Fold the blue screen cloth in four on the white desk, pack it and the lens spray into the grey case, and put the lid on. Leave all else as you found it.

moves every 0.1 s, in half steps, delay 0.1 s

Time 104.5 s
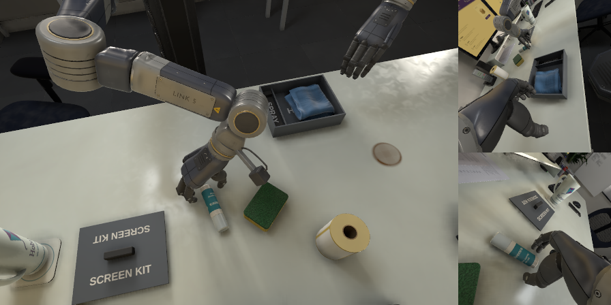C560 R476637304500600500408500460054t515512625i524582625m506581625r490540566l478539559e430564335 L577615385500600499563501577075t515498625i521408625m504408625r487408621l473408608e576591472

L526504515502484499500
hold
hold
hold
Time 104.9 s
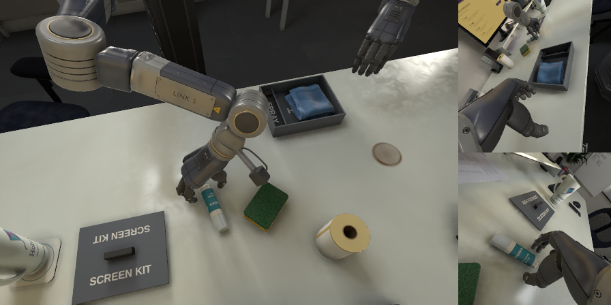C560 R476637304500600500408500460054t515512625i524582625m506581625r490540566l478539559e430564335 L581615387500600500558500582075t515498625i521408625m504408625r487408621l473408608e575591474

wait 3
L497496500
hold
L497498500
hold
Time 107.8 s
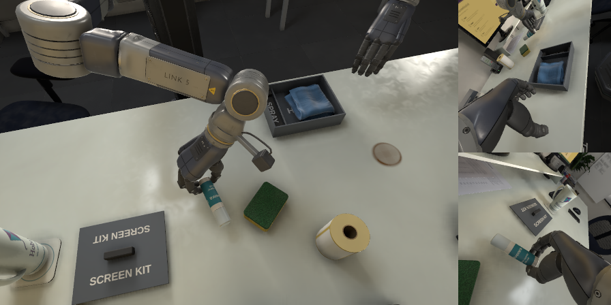C560 R477623304500600503416501446022t515528624i524565626m506565625r490540559l479540554e425553336 L581615387500600500558500581075t515498625i521408625m504408625r487408621l473408608e575591474

R506436508509442498500e462452508
R511446514509442498500
R519456520507442499500r500501499l500501499
R526466525507440502500
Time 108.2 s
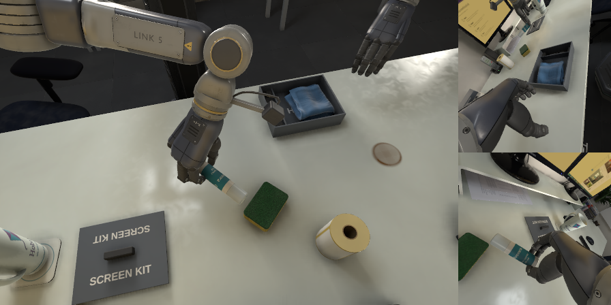C560 R479610307498600509447506416022t515528624i524565625m506565625r490541557l479540552e417545337 L581615387500600500558500581075t515498625i521408625m504408625r487408621l473408608e575591474

R528474531508440504500e488484505
R531478534508442504500r499501499l500501499e494486505
R536484538508442504500e497494503
R539490541507442505500e501516494
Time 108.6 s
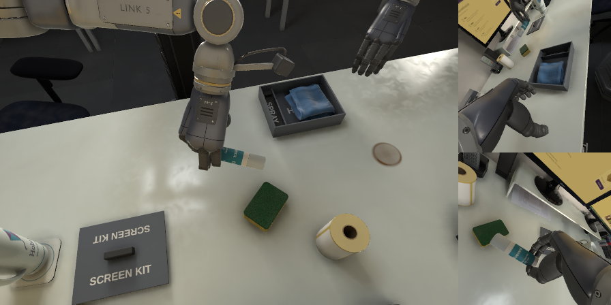C560 R486604314490599512489511401022t515528624i524565625m506565625r490542556l478541551e415542338 L581615387500600500558500581075t515498625i521408625m504408625r487408621l473408608e575591474

R540494542507442505500e507530489
R541498544507442505500
R540498545505442506500
R541500547505442506500
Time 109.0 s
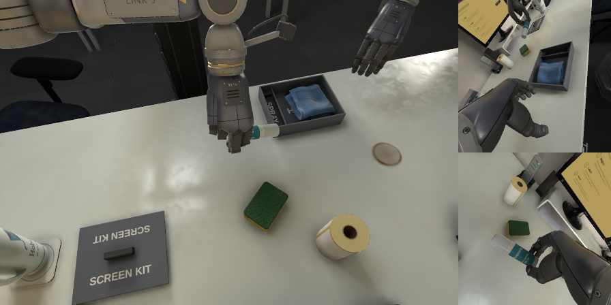C560 R495603323481598510532516407022t515528624i524565625m506565625r490542556l478542551e418546337 L581615387500600500558500581075t515498625i521408625m504408625r487408621l473408608e575591474

R542502548507442505500e522512498
R542504548505442506500e526510500
R541506547504440507500e528514500
R541510547504440507500e531518500
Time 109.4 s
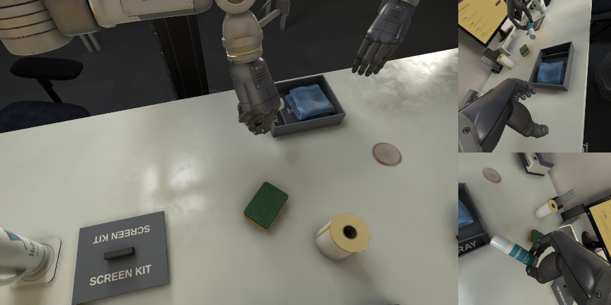C560 R504604333472596503568522430022t515528624i524565625m506565625r490542556l478542551e423549337 L581615387500600500558500581075t515498625i521408625m504408625r487408621l473408608e575591474

R541512547502442506500e534520500
R541516547502442506500e535520502
R539522548501442507500
R538526546498442507500
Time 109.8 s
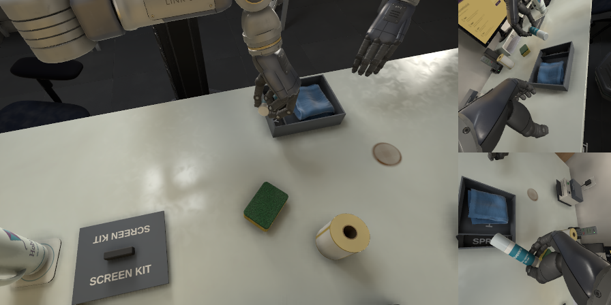C560 R514608342468594491590528467022t515528624i524565625m506565625r490542556l478542551e431553337 L581615387500600500558500581075t515498625i521408625m504408625r487408621l473408608e575591474

R536528543498442507500
R529526538499448506500
R523520531498460504500e526516507
R514512520498474501500e518506506
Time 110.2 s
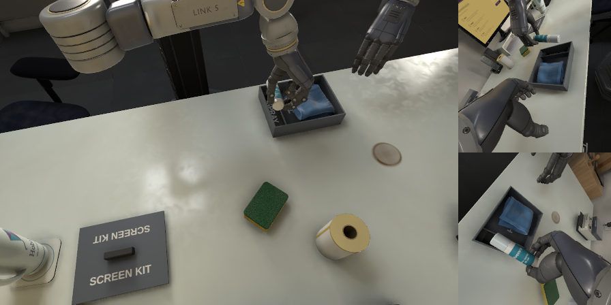C560 R522614351469592477594533505022t515528624i524565625m506565625r490542556l478542551e439558339 L581615387500600500558500581075t515498625i521408625m504408625r487408621l473408608e575591474

hold
R497500503500498500500
hold
hold
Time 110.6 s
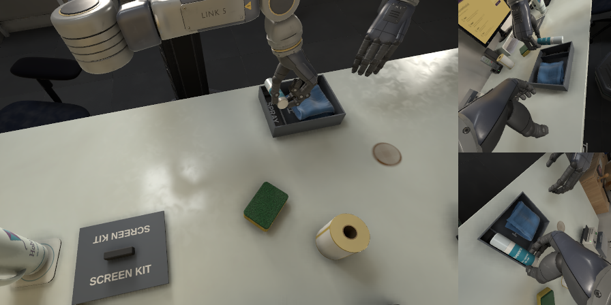C560 R523615352470592474593534512022t515528624i524565625m506565625r490542556l478542551e440559339 L581615387500600500558500581075t515498625i521408625m504408625r487408621l473408608e575591474

R497510497506500501500
R499524496508500501500
R498538494507502502500
R497546497506502501500
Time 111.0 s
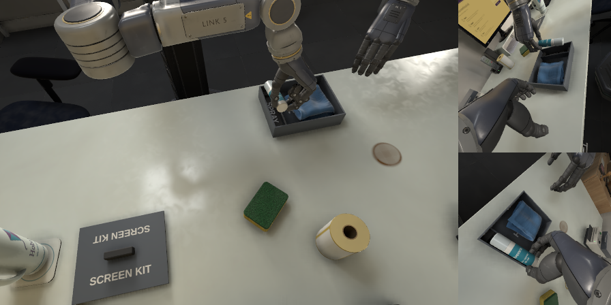C560 R523620352469593478593534513022t515528624i524565625m506565625r490542556l478542551e440563339 L581615387500600500558500581075t515498625i521408625m504408625r487408621l473408608e575591474

R497542500
R497532503
R498522504
R498514507e500502500
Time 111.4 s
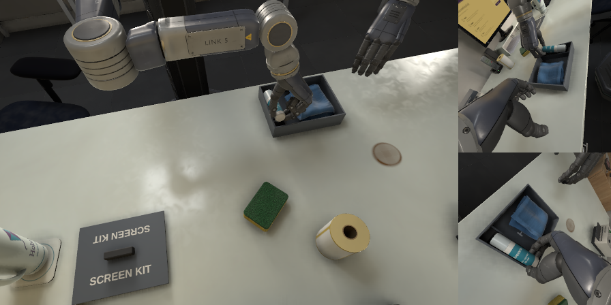C560 R523628352469593480593534513022t515528624i524565625m506565625r490542556l478542551e440567338 L581615387500600500558500581075t515498625i521408625m504408625r487408621l473408608e575591474

R495506507
R495500507
hold
R498498501
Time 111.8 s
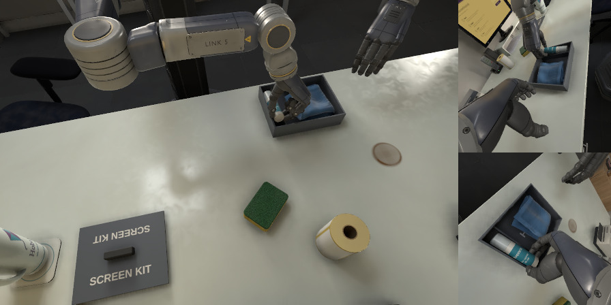C560 R523629353469593479593534513022t515528624i524565625m506565625r490542556l478542551e440567338 L581615387500600500558500581075t515498625i521408625m504408625r487408621l473408608e575591474

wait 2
Rt502517495i498490497m500492497r500501500
Rt501506499i499497499m500497499
Rt500499500i500501500m500501500r500499500
Rt500498500i501502500m500502500r500499500
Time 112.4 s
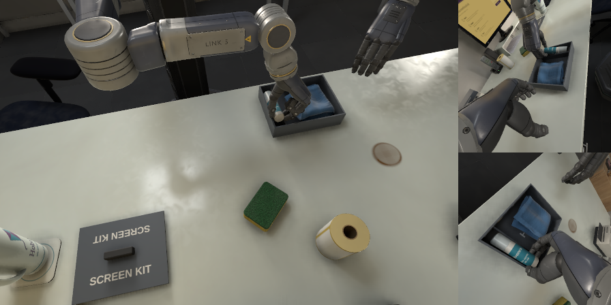C560 R523629353469593479593534513025t516526625i524566626m506566625r490542556l478542551e440567338 L581615387500600500558500581075t515498625i521408625m504408625r487408621l473408608e575590474

Rt500497500i500503500m500503500
Rt500497500i500504500m500504500
Rt500493500i500508500m500508500r500499502l501498502
Rr500499506l501498505
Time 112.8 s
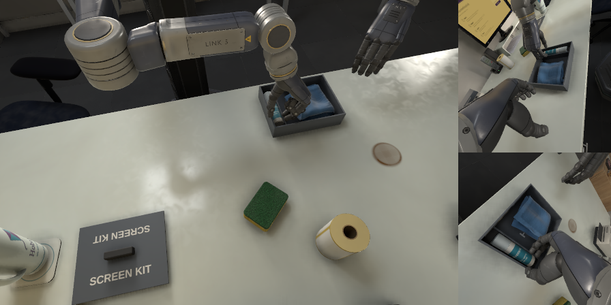C560 R523629353469593480593534513034t516522625i524571626m506571625r490541556l478541551e440567338 L581615387500600500558500581075t515498625i521408625m504408625r487408621l473408608e575590474

Rt499496500i500505500l500499504
Ri500501500l500499506
Rr500500502
Rr500500502
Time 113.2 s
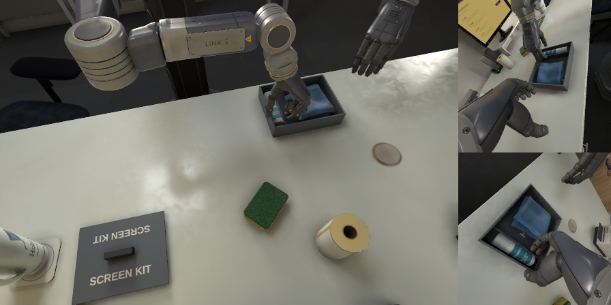C560 R523629353469593480593534513043t515518625i524575626m506575625r490541562l478539558e440567338 L581615387500600500558500581075t515498625i521408625m504408625r487408621l473408608e575590474

Rr500500502l501500502
Rr500500502
R498496501r500500502
R498492501
R498484501
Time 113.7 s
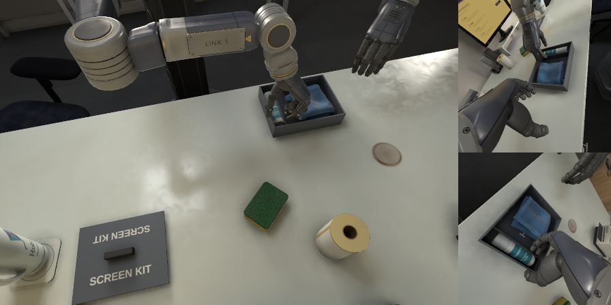C560 R523628353469593480593534513043t515518625i524575626m506575625r490541565l479539560e440567338 L581615387500600500558500581075t515498625i521408625m504408625r487408621l473408608e575590474

R498466501
R497448500
R485438489502506499500e485470497
R469438471500516497500e468466493
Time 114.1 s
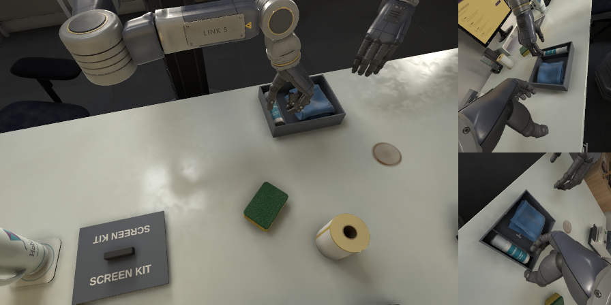C560 R522618352469593480594533512043t515518625i524575626m506575625r490541565l479539560e438562338 L581615387500600500558500581075t515498625i521408625m504408625r487408621l473408608e575591474

R444462448502528493500e434482482
R422492430504536492500e410496478
R412508422504540492500e399506482
R412508422502540490500e400510489
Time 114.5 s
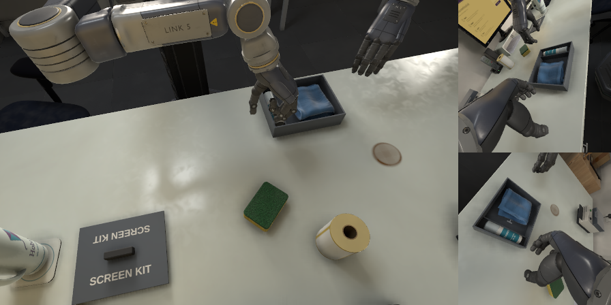C560 R507615338471595490595528488043t515518625i524575626m506575625r490541565l479539560e420560334 L581615387500600500558500581075t515498625i521408625m504408625r487408621l473408608e575591474

R414508421502540490500e404510496
R412508422502540490500e407510504
R412510422501540492500e412508510
R412508422500540490500
